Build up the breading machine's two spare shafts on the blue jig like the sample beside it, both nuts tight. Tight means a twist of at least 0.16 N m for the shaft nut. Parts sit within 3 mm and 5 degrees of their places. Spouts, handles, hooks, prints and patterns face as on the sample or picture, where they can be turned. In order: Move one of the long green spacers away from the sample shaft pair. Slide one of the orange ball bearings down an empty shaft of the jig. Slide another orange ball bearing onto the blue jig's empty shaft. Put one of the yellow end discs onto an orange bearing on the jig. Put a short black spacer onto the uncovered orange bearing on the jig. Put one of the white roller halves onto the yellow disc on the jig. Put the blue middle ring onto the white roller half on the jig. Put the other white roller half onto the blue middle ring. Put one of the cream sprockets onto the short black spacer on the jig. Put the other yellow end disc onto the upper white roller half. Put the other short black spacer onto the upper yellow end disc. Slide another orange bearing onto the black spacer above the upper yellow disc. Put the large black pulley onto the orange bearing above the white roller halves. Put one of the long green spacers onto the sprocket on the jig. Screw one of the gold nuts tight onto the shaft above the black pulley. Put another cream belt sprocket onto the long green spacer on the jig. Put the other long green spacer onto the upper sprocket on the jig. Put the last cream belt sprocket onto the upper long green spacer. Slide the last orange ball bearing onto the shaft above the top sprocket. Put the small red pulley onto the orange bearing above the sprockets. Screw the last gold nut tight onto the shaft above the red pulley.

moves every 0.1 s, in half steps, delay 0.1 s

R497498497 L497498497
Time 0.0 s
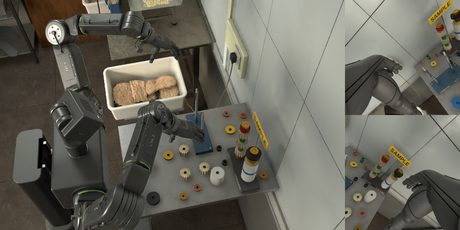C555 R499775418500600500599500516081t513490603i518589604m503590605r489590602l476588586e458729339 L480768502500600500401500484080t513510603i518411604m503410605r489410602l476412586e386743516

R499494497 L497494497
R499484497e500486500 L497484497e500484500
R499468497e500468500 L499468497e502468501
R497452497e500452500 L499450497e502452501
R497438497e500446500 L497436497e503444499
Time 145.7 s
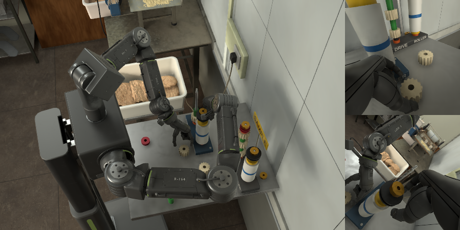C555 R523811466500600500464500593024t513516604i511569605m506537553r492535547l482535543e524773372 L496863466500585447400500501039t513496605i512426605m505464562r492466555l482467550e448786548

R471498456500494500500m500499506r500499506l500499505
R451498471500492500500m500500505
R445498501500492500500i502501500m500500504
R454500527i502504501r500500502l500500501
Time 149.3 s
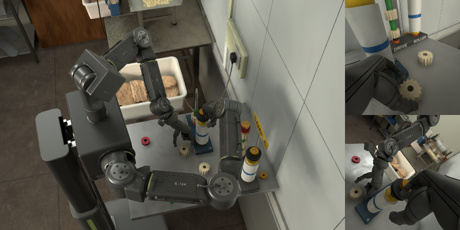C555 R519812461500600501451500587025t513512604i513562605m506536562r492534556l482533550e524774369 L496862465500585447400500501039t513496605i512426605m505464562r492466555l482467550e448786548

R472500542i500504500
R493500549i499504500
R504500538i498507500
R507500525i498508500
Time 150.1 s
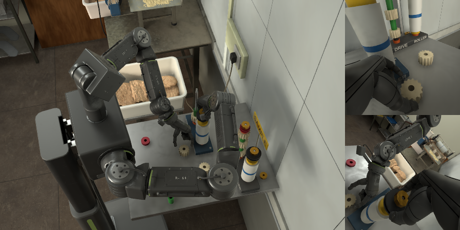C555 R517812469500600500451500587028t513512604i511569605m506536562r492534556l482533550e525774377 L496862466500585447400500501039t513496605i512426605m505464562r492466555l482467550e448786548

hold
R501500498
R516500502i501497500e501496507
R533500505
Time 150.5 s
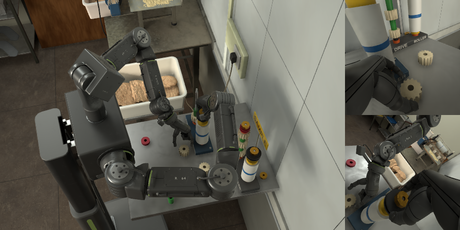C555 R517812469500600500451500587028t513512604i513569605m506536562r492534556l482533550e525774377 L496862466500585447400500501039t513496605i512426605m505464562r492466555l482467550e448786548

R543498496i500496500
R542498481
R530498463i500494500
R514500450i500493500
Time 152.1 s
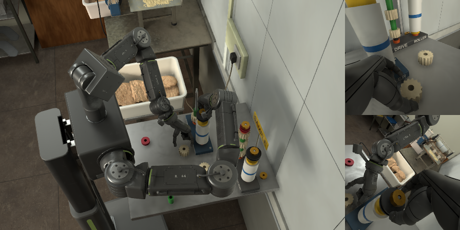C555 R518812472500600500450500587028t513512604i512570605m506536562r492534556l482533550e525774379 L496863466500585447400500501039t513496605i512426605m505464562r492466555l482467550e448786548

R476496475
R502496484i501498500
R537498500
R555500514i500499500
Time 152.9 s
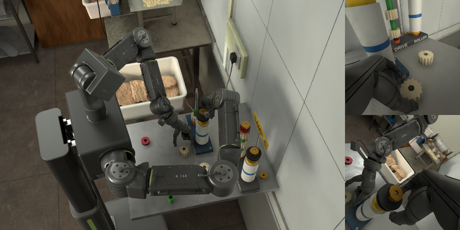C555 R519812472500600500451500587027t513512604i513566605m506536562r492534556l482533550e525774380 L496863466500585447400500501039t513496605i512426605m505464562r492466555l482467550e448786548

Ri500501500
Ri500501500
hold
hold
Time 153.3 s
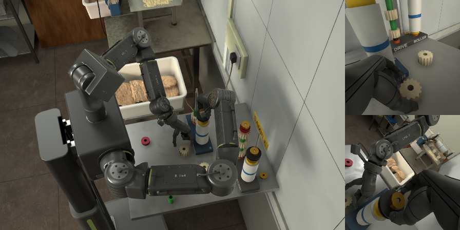C555 R517812472500600500451500587027t513512604i513567605m506536562r492534556l482533550e525774380 L496862466500585447400500501039t513496605i512426605m505464562r492466555l482467550e448786548

Rt500505500i500495500
Rt500511500i500489500
Rt500512500i500488500
Rt500502500i500498500
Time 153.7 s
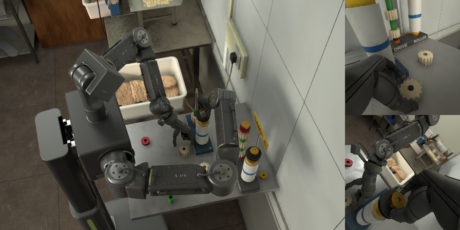C555 R517812472500600500451500587016t512519605i513558605m506536562r492534556l482533550e525774380 L496862466500585447400500501039t513496605i512426605m505464562r492466555l482467550e448786548

Rt501510497i501490497m500500499r500500499l500500499
Rt502522493i503479492m500500497r500500497l500500498
Rt503529489i504473488
Rt504527490i505474489m500500497l501500498
R493498495500508500500t504525491i503475490m500500497r500500498l501501498
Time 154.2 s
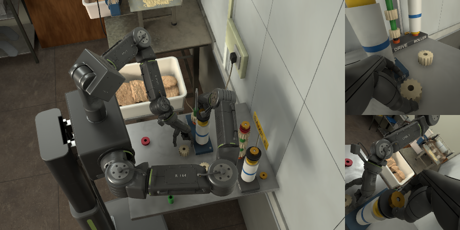C555 R518812473500600500451500587012t511522603i515556605m506536559r492534553l482533548e525774380 L496862466500585447400500501039t513496605i512426605m505464562r492466555l482467550e448786548

R486498492500520500500t506527489i502472488r500500498
R486498492500532500500t506525491i503475490m500500497r500500498l500500498
R486498492500540500500t508527489i502472488r500500498l500500498
R488498493500542500500t511528489m500500498r500500498
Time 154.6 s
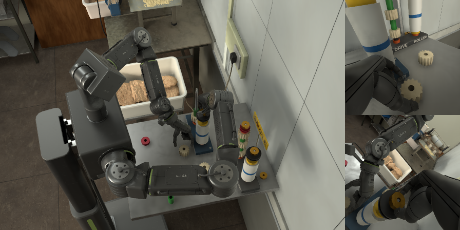C555 R517812472500600500464500593012t507522603i513556605m506537555r492534550l482533545e525772377 L496863466500585447400500501039t513496605i512426605m505464562r492466555l482467550e448786548

R490498494500542500500i505473489m500500498r500500498l500501498
R489498495500542500500t513528489m500501498r500501498e498476488
R491498496500544500500e497470490
R491498496500544500500
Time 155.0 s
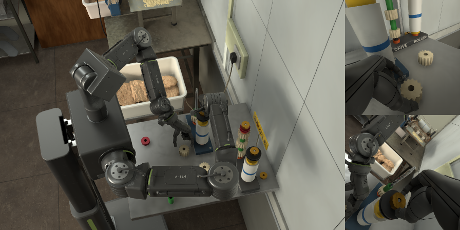C555 R517812472500600500487500599012t506522603i512556605m506537553r492535548l482534543e525768375 L496862466500585447400500501039t513496605i512426605m505464562r492466555l482467550e448786548

R491498496500544500500t515528489r499501499l500501499
R491498496500544500500
R490498498500544500500
R490498498500540500500t517529489r500501499
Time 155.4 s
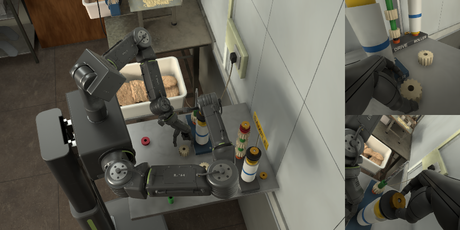C555 R517812472500600500511500599012t505523603i512556605m506537553r491535547l482535543e524765374 L496863466500585447400500501039t513496605i512426605m505464562r492466555l482467550e448786548

R490498498500530500500
R490498498500522500500
R490498498500518500500t518529488i505474489
R490498498500518500500
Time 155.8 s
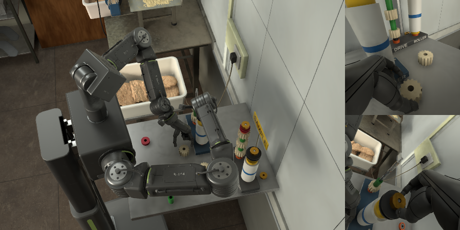C555 R517812472500600500525500597012t504523603i512556605m506537553r492536547l482535542e524763375 L496862466500585447400500501039t513496605i512426605m505464562r492466555l482467550e448786548

R490498498500516500500t520529488
R494498498500496500500
Rt522529488
hold
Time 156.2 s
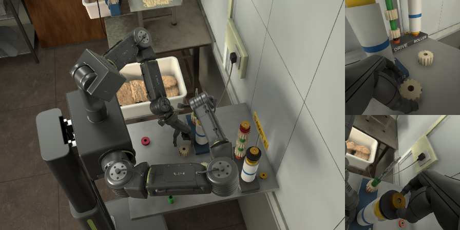C555 R517812472500600500526500596011t505523603i513556605m506537553r492536547l482535542e524764375 L496862466500585447400500501039t513496605i512426605m505464562r492466555l482467550e448786548

hold
hold
L497508492
R492498499 L498516484
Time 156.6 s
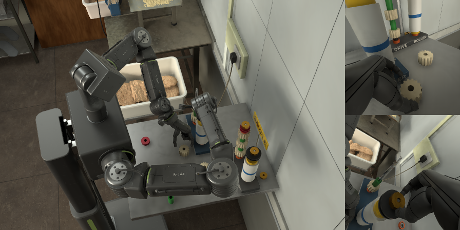C555 R517812472500600500525500597012t506523603i513556605m506537553r492536547l482535542e524764375 L496863465500585447400500501039t513496605i512426605m505464562r492466555l482467550e448787548

L497522481
L497520486
L497516492
L497510497
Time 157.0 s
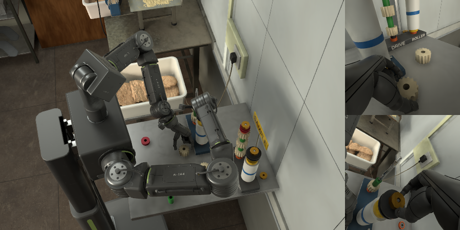C555 R517812472500600500525500597012t506523603i513556605m506537553r492536547l482535542e524764375 L496866463500585447400500501039t513496605i512426605m505464562r492466555l482467550e450790546

hold
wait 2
Rt514523492i503480493 L498500499t500499500i500502500
R492496499t506508499i500493499 Lt500494500i500508500
Rt500499500i500501500 Lt500490500i500511500
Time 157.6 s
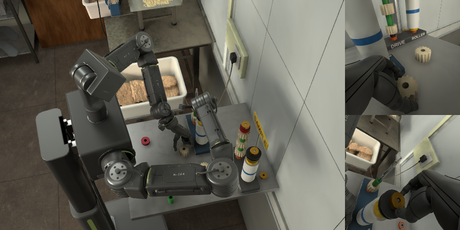C555 R517812472500600500525500597012t506522603i513557605m506537553r492536547l482535542e524764375 L497867463500585447400500501036t513494605i512429605m505464562r492466555l482467550e450791546

R494492500t501499500i500501500 L496500498t500490500i500510500
R501484498501502503500t502498500i500501500 Lt500492500i500505500
R511476494502502505500t502498500i500501500 L498496499t500500499i501504499
R529488488504504512500t503494500i500505500m500500501r500499501l500499501 L496482500t500495499i501510498m500500498r500500498l500499499
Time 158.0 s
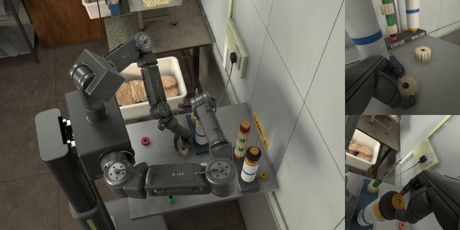C555 R517810472499600500526500597017t506519604i513559605m506537553r492536547l482535542e524763375 L496867463500585447400500501026t513488605i512435606m505464562r492466555l482467550e450791546

R542512481505504519500t504489501i500511500m500499505l501498502 L490464503500502500500t501489498i502515497m500500497l501500498
R552546469508506529500t505486501i500516500m500498506r500500504l500499503 L479440509500508500500t501486498r500500497l501500498
R551570454510508534500i500511500m500499506r500499503l500499503 L468418519500512500500t501483497i501515497m500500497l501500498e452440532
R535588435512510539500t503494500i500504500m500500504r500499506l500499505 L467398534500518500500i501515497r500500498l501500498e429422540
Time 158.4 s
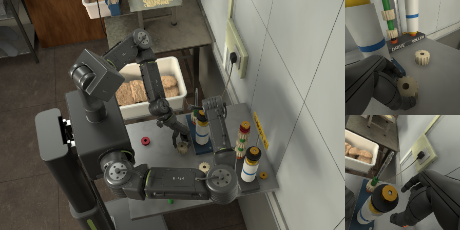C555 R524815468485599504529500596036t511506605i513574606m506536559r492535550l482534545e524770368 L494859465498585447400500504025t513488604i513437605m505463559r492466552l483467548e446785549

R516598418515510543500m500501503 L474384548500520500500t501484498m500500497r500500498l500500498e419406540
R493604411515508543500r500500504 L491374555500520500500r500500498l500500498e427384526
R483606411516506541500l500500501 L507372552500520500500e447368508
R479602420515506538500r500500501l500500501 L517380544500518500500m500500498r500500498l500500498e466364493
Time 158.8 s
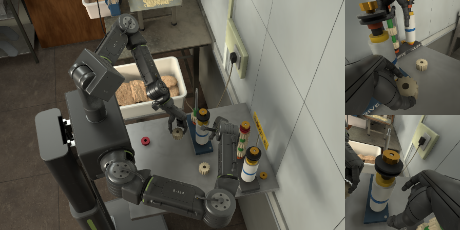C555 R525831455463592513533500594039t512504604i513574606m506537562r492534555l482533549e520783354 L491840473492585448401500515025t513488604i512437605m505463556r492466550l482467545e434768554

R481596430513504536500 L520388536500514500500e471382486
R486590440512504533500 L521392534500510500500e461414489
R490592444512502533500 L519384534500510500500m500499498r500499499l500499499e443464502
R493590448511502532500 L519374534498512499500e436508513
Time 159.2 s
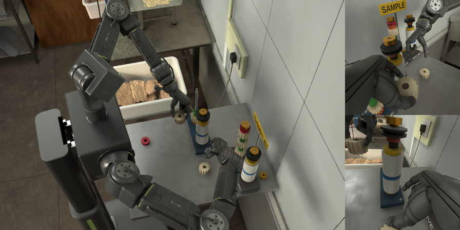C555 R522847444446581521535499594039t513503604i513574606m506537562r492534555l482533550e513795345 L495822479489585449402500521025t513488604i512437605m506463554r492466549l482467544e427753553

R497586455509500530500 L523374538498516499500e453534515
R497574466507500525500 L533386546498516499500e478536511
R495558481507500516500 L550412557498516499500r500499499l500499499e509526504
R495540491503500510500 L561440566500514500500e529512499
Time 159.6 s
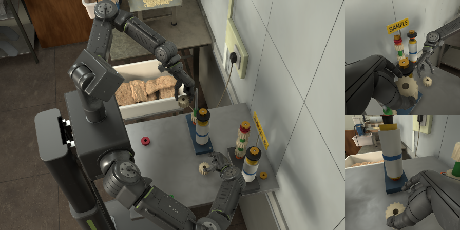C555 R521859439434571525535500593039t513503604i513574606m506537562r492534555l482533550e509804345 L500804487485585450404500529026t513488604i512437605m506462553r492465548l482466543e421758555

R495522496 L561468566498512499500e534504497
L551488560500508500500e534506497
L533500546e522506498
L519504534500502500500
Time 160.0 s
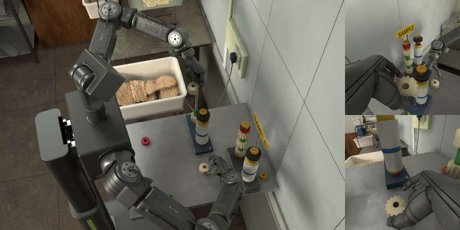C555 R521862438433569525536500593039t513503604i513574606m506537562r492534555l482533550e509806345 L509800497482585450406500535026t513488604i512437605m506462553r492464547l482465542e426759555

hold
hold
hold
hold
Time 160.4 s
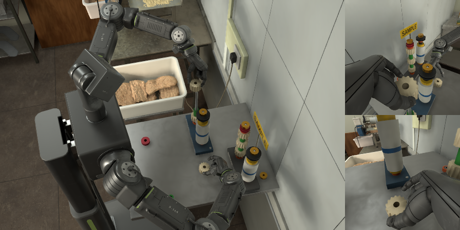C555 R520862438433569525536500593039t513503604i513574606m506537562r492534555l482533550e509805345 L510800499482585450406500535026t513488604i512437605m506462553r492464547l482465542e427760555

hold
L501502498500498500500
L503504499500496500500
L503510499500492500500
L501516498500492500500
L499522497500492500500
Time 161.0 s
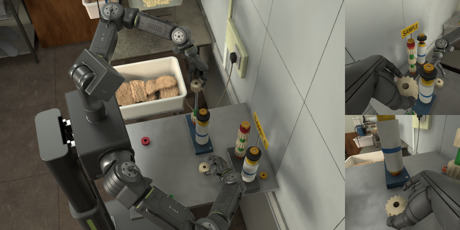C555 R520862438433569525536500593039t513503604i513574606m506537562r492534555l482533550e509805345 L511801499483585449405500533026t513488604i512437605m506462553r492464547l482465542e427760555

L498528499501492498500
L498536499501492498500
L498542499501492498500
L498554499500494500500
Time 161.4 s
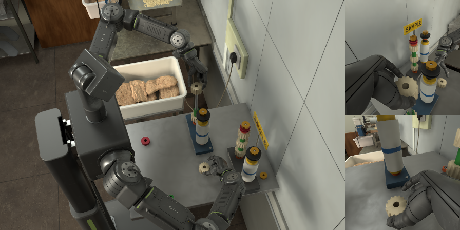C555 R520862438433569525536500593039t513503604i513574606m506537562r492534555l482533550e509805345 L511806499486585449404501528026t513488604i512437605m506462553r492464547l482465542e426762555

L498566499
L498582499e515518500
L498594499
L496598498
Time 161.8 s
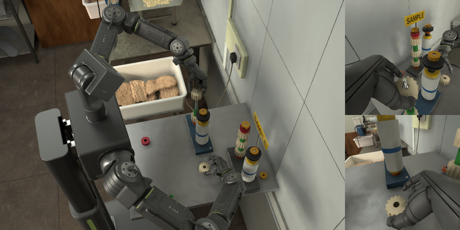C555 R520862438433569525536500593039t513503604i513574606m506537562r492534555l482533550e509806345 L511818499486585448404500526026t513488604i512437605m506462553r492464547l482465542e428765555

L496594498
L496580498
L498564499
L499542497
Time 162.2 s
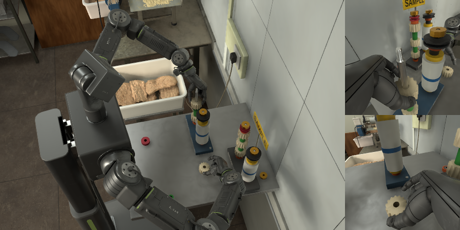C555 R520862438433569525536500593039t513503604i513574606m506537562r492534555l482533550e509806345 L511833499486585448404500526026t513488604i512437605m506462553r492464547l482465542e431771555

L499526497
L498512499
hold
hold
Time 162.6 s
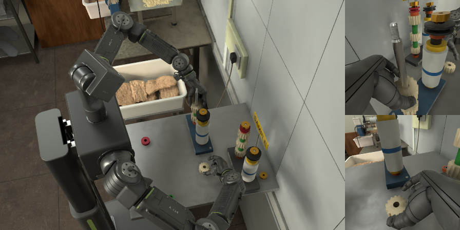C555 R520862438433569525536500593039t513503604i513574606m506537562r492534555l482533550e509806345 L512837499487585448403501526026t513488604i512437605m506462553r492464547l482465542e432772555

hold
Lt500488498i502512498
L496500498t500496500i501504500
Lt500501500i500499500
L496498498i499499500
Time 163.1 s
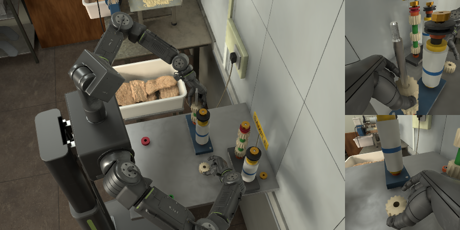C555 R520862438433569525536500593039t513503604i513574606m506537562r492534555l482533550e509806345 L511838499487585449403501526028t514489605i513435605m506462553r492464547l482465542e432772555

Lt499502500i499499500
L497496501t500502500i500498500
L498490514t500506500i500494500m500500501r500500501l500500501
L495482533i500493500m500501505r500502503l501502502
L475472550496496498500t499503500m500500505r500501505l500501503
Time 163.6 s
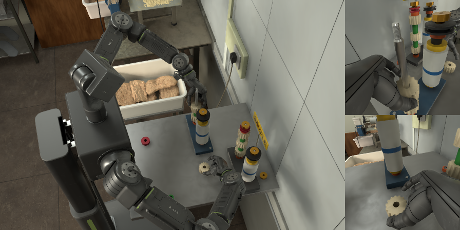C555 R520862438433569525536500593039t513503604i513574606m506537562r492534555l482533550e509806345 L511836501487585449403500526035t513494605i512430605m506463555r492465548l482466543e430772555

L451466558494494500500m500500505r500501503l501502504
L427468546492494499500m500500505r500500502l500501505e406504509
L413474523492494499500r500500502e399504504
L414488482489496500500e417506503
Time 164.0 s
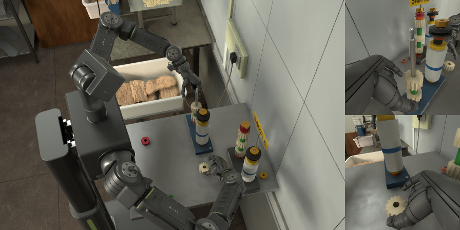C555 R520862438433569525536500593039t513503604i513574606m506537562r492534555l482533550e509805345 L502832509489583445403502523037t513495605i512428605m506463561r492466552l482468549e416773557

L425502446488496502500m500500501r500500502e440510499
L439516410490498503500e475510498
L453528388490498503500r500500502e506510500
L464532373492500503500l500500501e537510500
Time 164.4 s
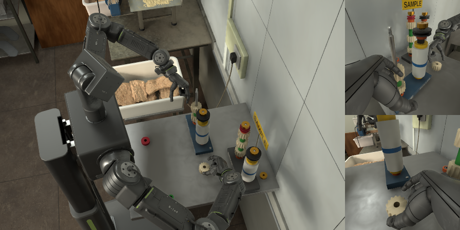C555 R520862438433569525536500593039t513503604i513574606m506537562r492534555l482533550e509806345 L491833498490580440402502520037t513495605i512428605m505463562r492466554l482468549e409775557

L473536366492500503500e563514500
L478536364492500503500e576530499
L481536361491502501500e580556494
L486536360491500501500e583586482
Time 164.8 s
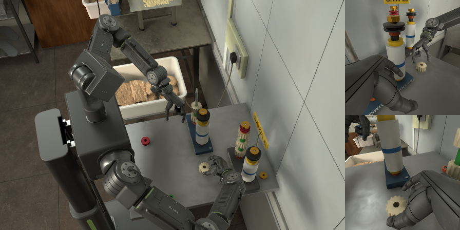C555 R520862438433569525536500593039t513503604i513574606m506537562r492534555l482533550e509805345 L487840477488577438402501521037t513495605i512428605m505463562r492466555l482468550e420779557

L490536360491500501500
L496534362491498501500
L498534363491496501500
L498534363491496501500
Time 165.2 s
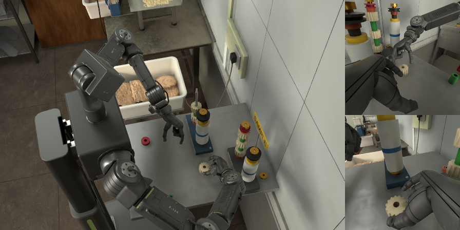C555 R520862438433569525536500593039t513503604i513574606m506537562r492534555l482533550e509805345 L486846454486574434402501521037t513495605i512428605m505463562r492466555l482468550e433797551

L498536363
L495536364494496500500e561618408
L494536366496496500500
L492534371495496502500
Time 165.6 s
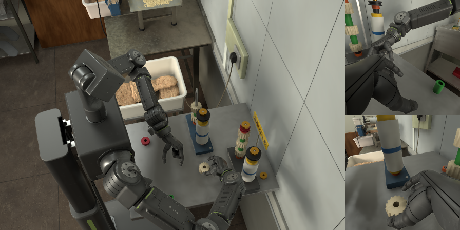C555 R520862438433569525536500593039t513503604i513574606m506537562r492534555l482533550e509805345 L485852431487571431402501520037t513495605i512428605m505463562r492466555l482468550e443817537

L492534382
L491532401497498501500
L490530418497498501500
L491526442e507536447
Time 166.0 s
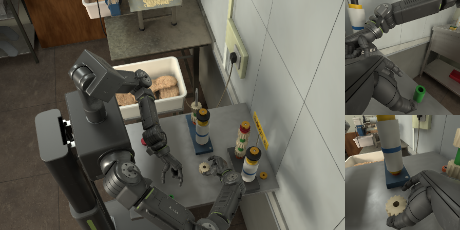C555 R521862438433569525536500593039t513503604i513574606m506537562r492534555l482533550e509805345 L484857413487570430402500519037t513495605i512428605m505463562r492466555l482468550e447830522

L494522463
L497514481
hold
hold
